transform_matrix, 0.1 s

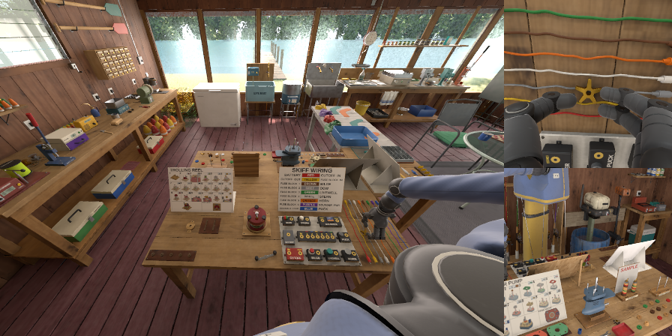R 375 -864 24, 0 0 -100, -92 40 0, 35, tips 0 -30 159, 15 28 160, -15 28 160. Base. Camera 132 -44 934, 72 -28 -63, -37 -93 -1
matrix: -0.400 -0.916 -0.003 0.375 -0.916 0.400 -0.004 -0.864 0.005 0.002 -1.000 0.024; gripper: 0.035; thumb: 0.000 -0.030 0.159; index: 0.015 0.028 0.160; middle: -0.015 0.028 0.160
base: 0.000 0.000 0.000

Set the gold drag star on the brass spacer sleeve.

matrix: -0.168 -0.986 -0.003 0.374 -0.986 0.168 -0.003 -0.864 0.004 0.002 -1.000 0.012; gripper: 0.034; thumb: 0.000 -0.029 0.159; middle: -0.015 0.027 0.160
